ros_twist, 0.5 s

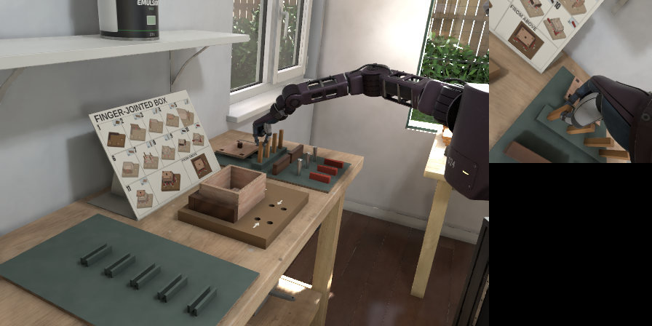R 529 -515 100, 0 0 -100, 87 -49 0, 3, tips 13 27 104, 15 48 106, 5 37 59, -8 34 53, -17 33 48. Base. Camera 614 817 549, -2 -93 -37, -100 0 5

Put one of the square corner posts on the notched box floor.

twist: {linear: {x: 0.005, y: 0.010, z: 0.166}, angular: {x: 0.00, y: 0.00, z: 0.00}}
gripper: {position: 0.000}
thumb: {thumb_x: 0.000, thumb_y: 0.000, thumb_z: 0.000}
index: {index_x: -0.001, index_y: -0.002, index_z: 0.000}
middle: {middle_x: 0.000, middle_y: 0.000, middle_z: -0.009}
ring: {ring_x: 0.000, ring_y: 0.000, ring_z: -0.007}
little: {little_x: -0.001, little_y: 0.000, little_z: -0.007}
cmd_vel: {linear: {x: 0.000, y: 0.000}, angular: {z: 0.000}}
